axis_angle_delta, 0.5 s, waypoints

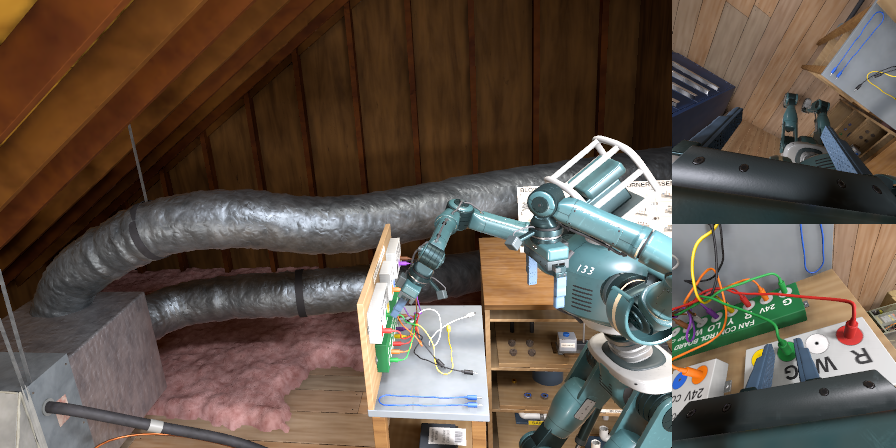R 584 -152 241, 49 -23 -84, 44 90 1, 28. L 331 250 448, 0 0 -100, 0 -100 0, 110. Base. Camera 886 1316 1038, -10 -94 -32, -98 14 -11

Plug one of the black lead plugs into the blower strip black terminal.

right position: -3.5 1.2 1.4; rotation: 0.15 0.21 -0.97 22.4
left position: 0.0 0.0 0.0
base: 0.0 0.0 0.0
